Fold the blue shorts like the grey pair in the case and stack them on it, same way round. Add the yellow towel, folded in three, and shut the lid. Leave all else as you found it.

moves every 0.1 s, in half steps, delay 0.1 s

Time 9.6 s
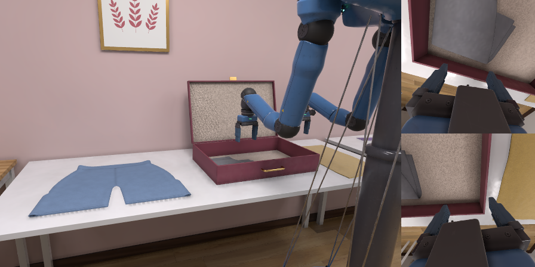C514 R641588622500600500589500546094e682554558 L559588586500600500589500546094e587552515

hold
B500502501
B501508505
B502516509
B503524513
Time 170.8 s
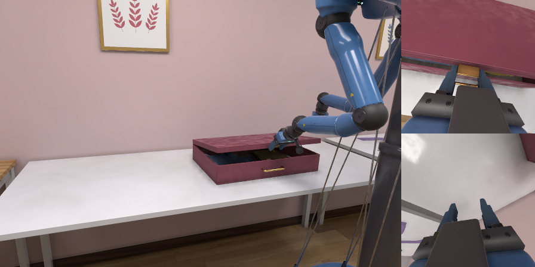C514 R692597681504596527404497527055e709537588 L594595575475568569594500534050e636531463

L505522496502500499500
L503516497503500501500
L504510499
L504508499
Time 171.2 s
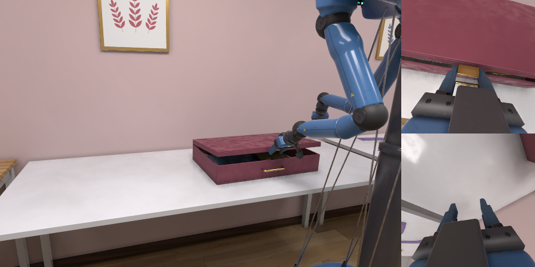C514 R692597681504596527404497527055e709537588 L594599574475567570594500534050e636531463

hold
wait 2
L504502499
L501508497
L501512497501498502500
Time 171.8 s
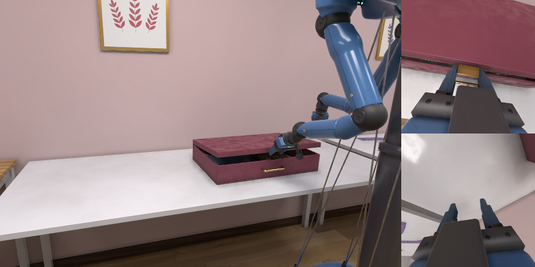C514 R692597681504596527404497527055e709537588 L594600574475567570594500534050e636531463

L501510497
L502496499500500500500
hold
hold
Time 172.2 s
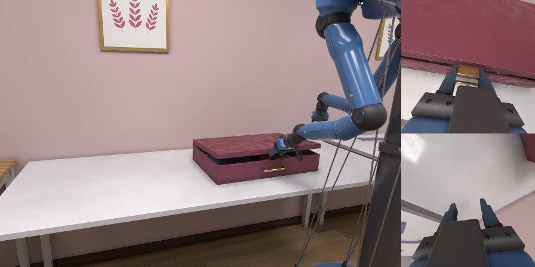C514 R692597681504596526404497527055e709537588 L594601574474566570594500534050e635531464

hold
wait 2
L501500497
L499502498
L499506498503498501500
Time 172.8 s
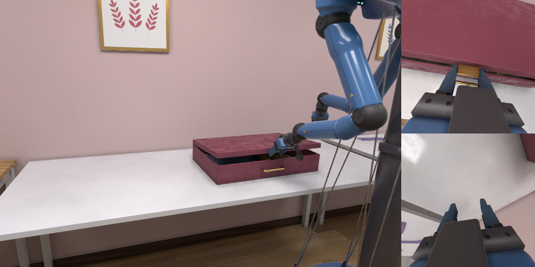C514 R692597681504596526404497527055e709537588 L594601574475567570594500534050e636531464

L499506496
L499508496
L499510496
L499512496
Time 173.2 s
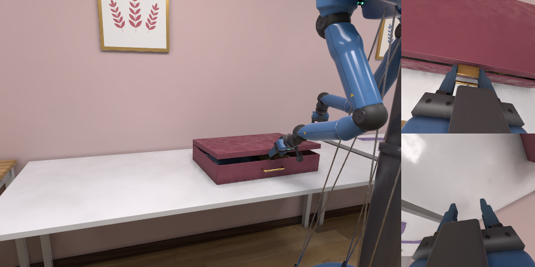C514 R692597681504596526404497527055e709537588 L594602574474565571594500534050e636531464

L499512496500498500500
L499510496
L497510497
L497510497
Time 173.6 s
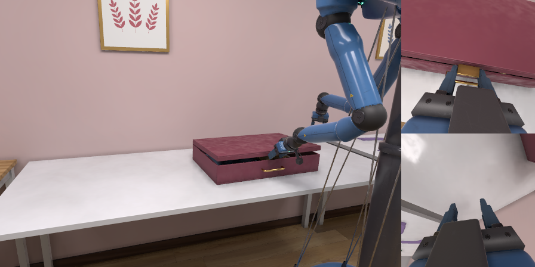C514 R692597681504596526404497527055e709537588 L595605574474565571594500534050e636532464

L497510497501498502500
L496510495
L496510495
L494510496500498500500
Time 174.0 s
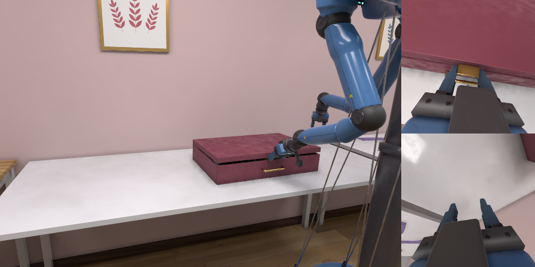C514 R692597681504596526404497527055e709537588 L595607574474565572594500534050e636532465

L494508496
hold
L494502496
hold
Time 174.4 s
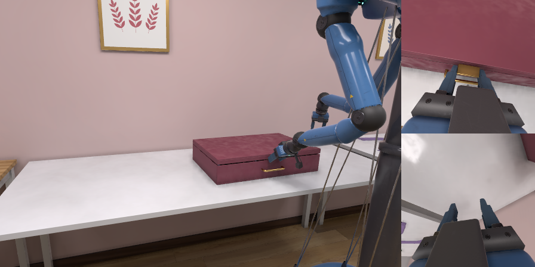C514 R693597681504596526404497527055e709537588 L595609574474564572594500534050e636532466

hold
hold
L494502496
L494504496
hold
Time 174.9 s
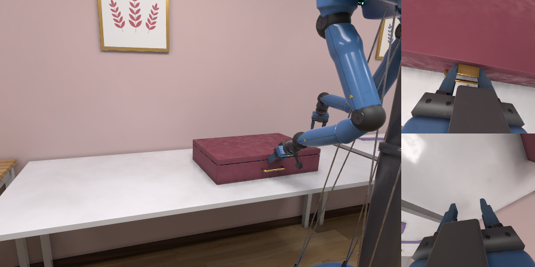C514 R692597681504596526404497527055e709537588 L595609573474564572594500534050e636533466

L494500496500498500530
hold
hold
hold
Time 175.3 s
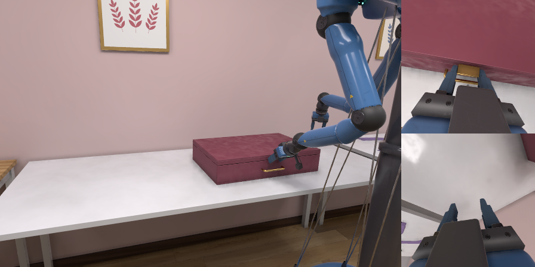C514 R693597681504596526404497527055e709537588 L595610573474564572594500534050e636533467

hold
hold
hold
L501494497
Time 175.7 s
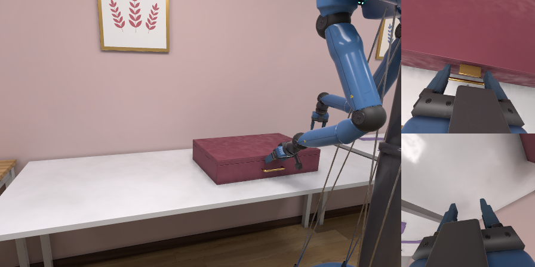C514 R692597681504596527404497527055e709537588 L594609573474564572594500535080e637533466

L502488493501500502506
L506478487
L509468482500500500509
L506460481497498499500
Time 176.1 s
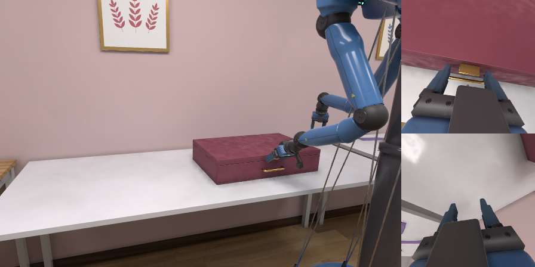C514 R692597681504596526404497527055e709537588 L595607572473564572594500535081e637531464

L504458486493498498500
L503458489491500497500
L501458491490500495500
L501458491488500496500
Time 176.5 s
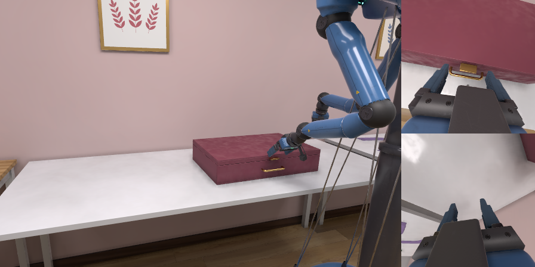C514 R692597681504596527404497527055e709537588 L596598568474568569594500535089e639527459

L500458494488500496503
L500460494488498496500
L499462492488498496504
L500464494491500497500
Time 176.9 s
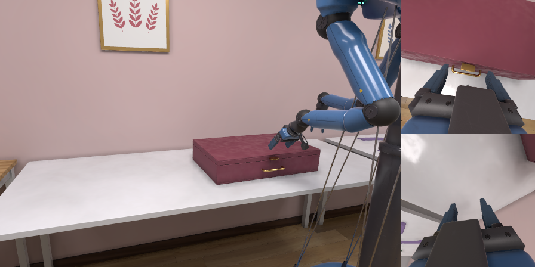C514 R692597681504596526404497527055e709537588 L596588566476574562593500536089e640526458

L501466496491500497500
L501472497491500497500
L499478498491500497500
L499486498
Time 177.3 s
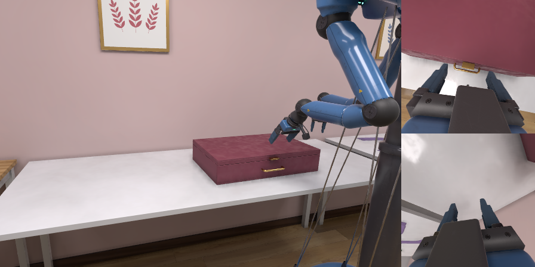C514 R692597681504596527404497527055e709537588 L596581565478580556593500536093e640526458

L500490500497500499500
hold
hold
hold
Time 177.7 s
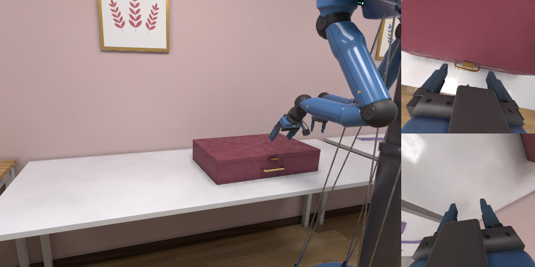C514 R692597681504596526404497527055e709537588 L596579565479582554593500536093e639527459

hold
hold
hold
hold
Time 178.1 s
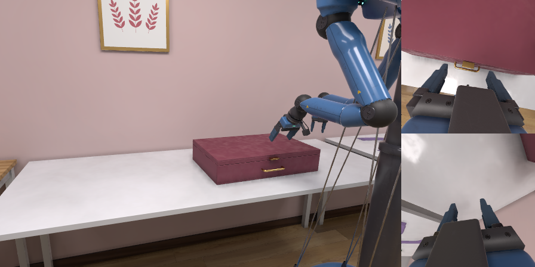C514 R692597681504596526404497527055e709537588 L596579565479582554593500536093e639527459

hold
hold
hold
hold
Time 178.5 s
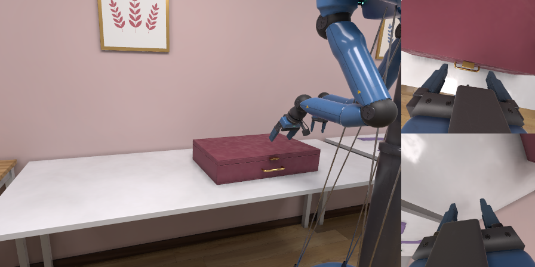C514 R692597681504596526404497527055e709537588 L596579565479582554593500536093e639527459

done
